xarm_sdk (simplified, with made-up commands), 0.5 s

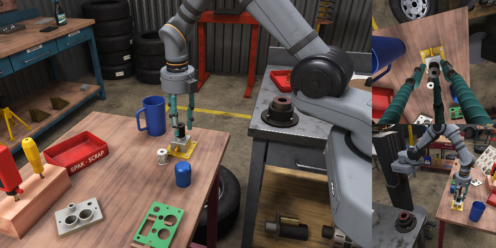R 566 -184 89, 0 1 -100, -87 -50 0, 48. Base. Camera 279 552 582, 29 -80 -52, -95 -32 -3
arm.set_servo_cartesian([566.3, -183.5, 89.5, -179.9, 0.3, -60.3])
arm.set_gripper_position(317)
base.move(0.0, 0.0, 0.0)

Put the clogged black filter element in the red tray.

arm.set_servo_cartesian([566.7, -182.6, 82.0, -179.7, 0.0, -60.1])
arm.set_gripper_position(151)
base.move(0.0, 0.1, 0.0)
